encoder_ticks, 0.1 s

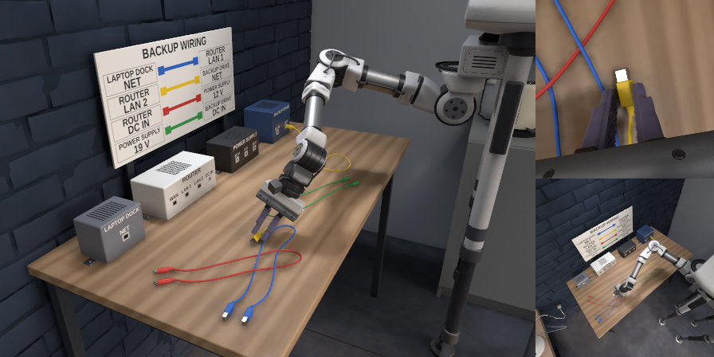R joints -9 106 -112 105 -117 54 31, 593 504 24, 38 42 -82, 90 3 43, 17. Torso joints 586. Base. Camera 158 1284 597, 42 -80 -43, -89 -46 -1
1945,3250,778,3242,716,2661,2399,17,586,0,0,2048

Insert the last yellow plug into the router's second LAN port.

1934,3249,766,3235,699,2674,2408,15,585,0,0,2048
